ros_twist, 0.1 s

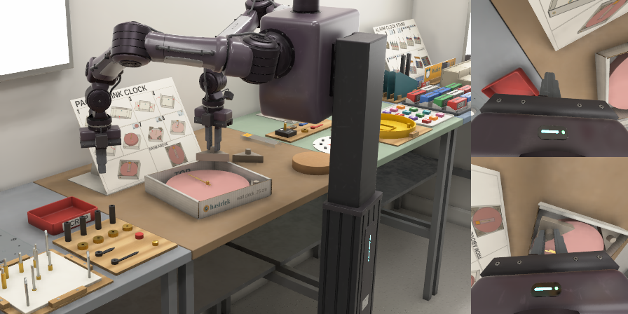R 376 -46 107, 0 -1 -100, -100 -6 0, 17. L 543 283 102, 0 0 -100, -68 -74 0, 0. Base. Camera -741 1688 802, 48 -81 -33, -86 -52 1

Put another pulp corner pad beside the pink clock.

right_twist: {linear: {x: -0.001, y: -0.009, z: -0.066}, angular: {x: 0.00, y: 0.00, z: 0.00}}
right_gripper: {position: 0.001}
left_twist: {linear: {x: 0.000, y: 0.000, z: 0.000}, angular: {x: 0.00, y: 0.00, z: 0.00}}
left_gripper: {position: 0.000}
cmd_vel: {linear: {x: 0.000, y: 0.000}, angular: {z: 0.00}}
